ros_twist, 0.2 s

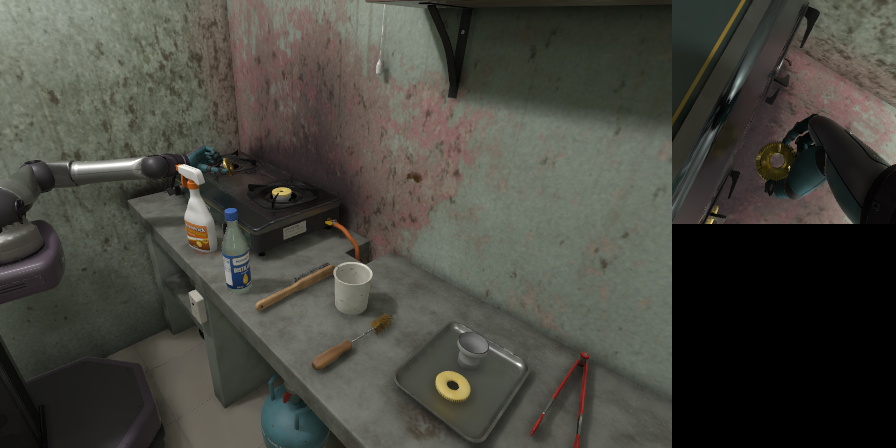R 685 162 193, 86 -49 -17, 51 85 12, 41, tips 16 6 125, 15 79 125, 6 45 63, -10 43 56, -22 41 51. Base. Camera 219 -1069 636, 55 69 -47, 79 -61 3

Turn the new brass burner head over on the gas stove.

twist: {linear: {x: 0.002, y: 0.004, z: -0.065}, angular: {x: -0.13, y: 0.03, z: 0.00}}
gripper: {position: 0.026}
thumb: {thumb_x: 0.000, thumb_y: 0.000, thumb_z: 0.000}
index: {index_x: 0.000, index_y: 0.000, index_z: 0.000}
middle: {middle_x: 0.000, middle_y: 0.000, middle_z: 0.000}
ring: {ring_x: 0.000, ring_y: 0.000, ring_z: 0.000}
little: {little_x: 0.000, little_y: 0.000, little_z: 0.000}
cmd_vel: {linear: {x: 0.000, y: 0.000}, angular: {z: 0.00}}
